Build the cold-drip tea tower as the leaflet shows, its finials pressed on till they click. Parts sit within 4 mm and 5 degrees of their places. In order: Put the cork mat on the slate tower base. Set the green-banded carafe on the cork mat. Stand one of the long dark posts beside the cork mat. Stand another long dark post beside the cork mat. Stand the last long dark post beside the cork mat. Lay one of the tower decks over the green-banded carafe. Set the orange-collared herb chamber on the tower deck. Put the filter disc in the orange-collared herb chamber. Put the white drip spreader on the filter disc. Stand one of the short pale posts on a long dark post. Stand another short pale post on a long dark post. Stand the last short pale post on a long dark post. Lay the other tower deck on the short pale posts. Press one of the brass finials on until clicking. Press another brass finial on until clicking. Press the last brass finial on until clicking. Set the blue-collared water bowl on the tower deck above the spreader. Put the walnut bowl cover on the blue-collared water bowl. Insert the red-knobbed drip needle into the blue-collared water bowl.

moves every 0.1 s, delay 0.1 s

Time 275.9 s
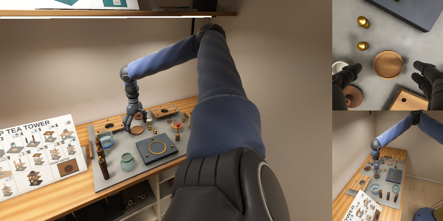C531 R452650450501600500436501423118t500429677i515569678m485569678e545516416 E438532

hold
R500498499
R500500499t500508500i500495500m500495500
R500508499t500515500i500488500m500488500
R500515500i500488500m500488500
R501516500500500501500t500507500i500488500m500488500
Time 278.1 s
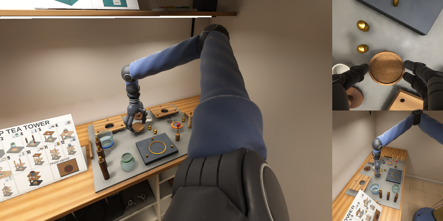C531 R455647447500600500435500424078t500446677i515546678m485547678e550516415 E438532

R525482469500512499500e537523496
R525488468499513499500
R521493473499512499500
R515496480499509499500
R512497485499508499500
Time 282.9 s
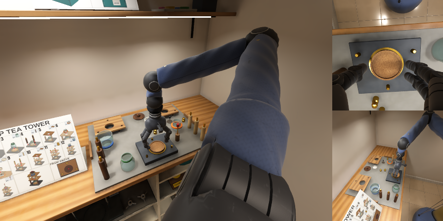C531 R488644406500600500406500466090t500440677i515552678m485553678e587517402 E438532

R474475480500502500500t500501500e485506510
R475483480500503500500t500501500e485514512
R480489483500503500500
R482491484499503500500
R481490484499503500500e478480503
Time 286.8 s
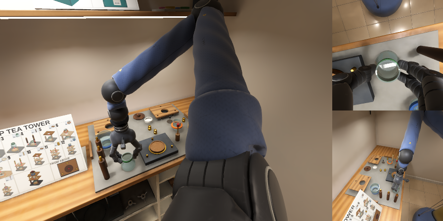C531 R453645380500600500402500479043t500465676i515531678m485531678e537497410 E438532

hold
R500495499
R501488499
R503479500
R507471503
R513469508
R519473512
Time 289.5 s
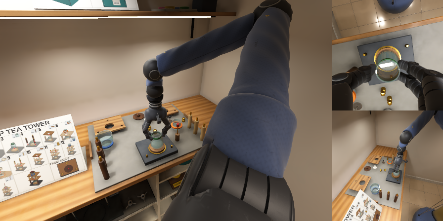C531 R489632407500600499402500479043t500465676i515531678m485531678e585498396 E438532

hold
R499498499
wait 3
R501499498
R502500498
R502501498
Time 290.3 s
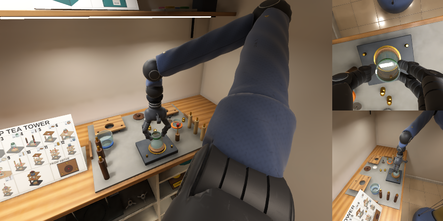C531 R488632407501600499402500479043t500465676i515531678m485531678e585499396 E438532

R501503499
R500503499
R500502499
R500501498
R500501498
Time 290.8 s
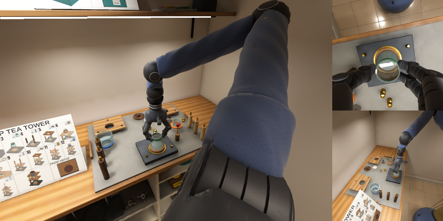C531 R489634407501600499402500479043t500465676i515531678m485531678e585500397 E438532

R500501498
R501500499
hold
hold
Rt500513497i500489498m500489498
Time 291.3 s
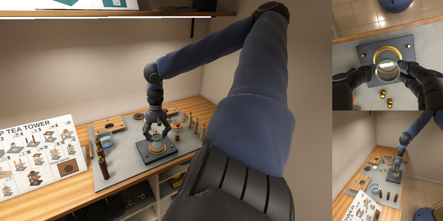C531 R489635407500600499402500479044t500465677i515531678m485531678e585500397 E438532

R500498498t500506499i500495499m500495499
Rt500499500i500501500m500501500
R500496499t500498500i500502500m500502500
R500487499t500497500i500503500m500503500
R500478498t500497500i500504500m500504500
R497472497t500491500i500511500m500510500
R492471495t500490500i500513500m500512500
R481474492i500510500e489492502
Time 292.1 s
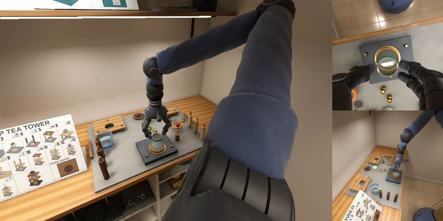C531 R488627406500600500402500479055t500460677i515537678m485537678e586496394 E438532

R471478488e480498510
R466483485t500499500e477508516
R466487485e475507515
R467489485e472500512
R467489484e470498511
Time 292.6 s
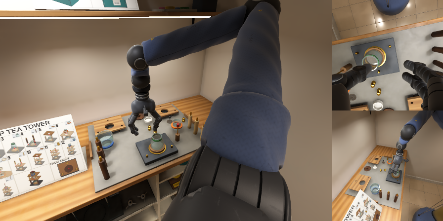C531 R473617400501600500402501479072t500452677i515547678m485546678e575494399 E438532

R467490484e469493508
R465491484
R460492483
R456493481
R454494480
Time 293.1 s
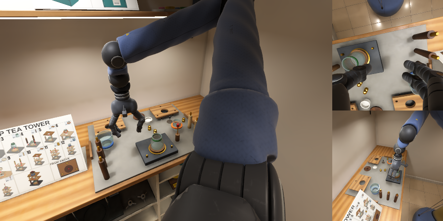C531 R454613392502600500402501479072t500452677i515547678m485546678e553485401 E438532

R453495480
R455498480
R459501482
R467506486
R477510490
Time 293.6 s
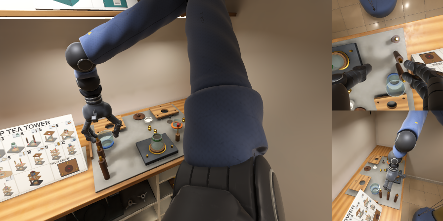C531 R429612382502600500402502479072t500452677i515547678m485546678e524474398 E438532

R489511495
R497510498
R500505499
hold
hold
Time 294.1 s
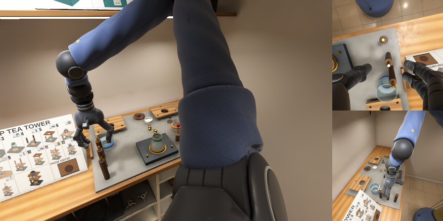C531 R423618379501600500402501479072t500452677i515547678m485546678e515476399 E438532

hold
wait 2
R501498499
hold
hold
R501511498t500502500i500498500m500498500
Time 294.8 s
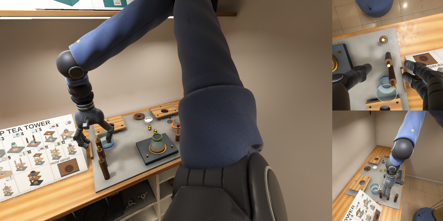C531 R423618379501600500402500479072t500452677i515547678m485546678e516476399 E438532

R501524498t500510500i500490500m500490500
R500529499t500512500i500488500m500488500
R500526499t500512500i500488500m500488500
R501521499t500512500i500487500m500487500
R501515498t500512500i500487500m500487500
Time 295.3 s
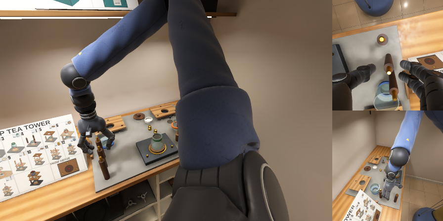C531 R423630379501600499402501479050t500463677i515536678m485536678e510481401 E438532

R501507498t500512500i500487500m500487500
Rt500505500i500496500m500496500
Rt500506498i500495498m500495498
Rt500504500i500496500m500496500
R500499499t500504499i500496499m500496499
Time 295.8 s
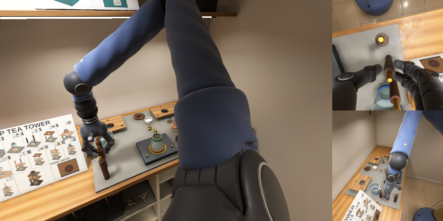C531 R423634379501600500402501479023t500477676i515523678m485522678e509483403 E438532

Rt500508497i500493498m500493498
Rt500513495i500490496m500490496
Rt500509496i500493497m500492497
R500497498t500510496i500494498m500491497
R500490498t500509497
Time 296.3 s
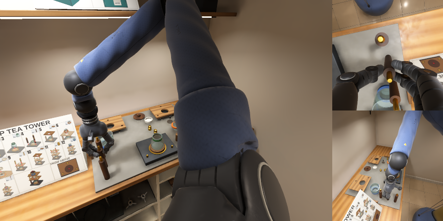C531 R423635379501600499402500479014t500481675i515517677m485519677e509483403 E438532

R501482499
R506477502
R512476506i500494498
R521477514t500511496i500492498m500489497
R530479522t500513495i500491497m500488496
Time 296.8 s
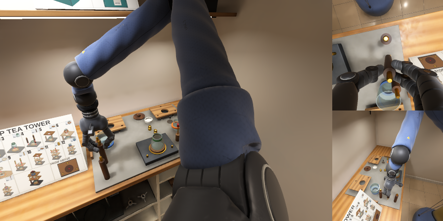C531 R425626381500600500402500479014t500482675i515517677m485519677e516480402 E438532

R537483527t500514495i500490497m500487496
R540486528t500514494m500486495e549512503
R541489528e549515503
R541490529e547517501
R541492530e547518500
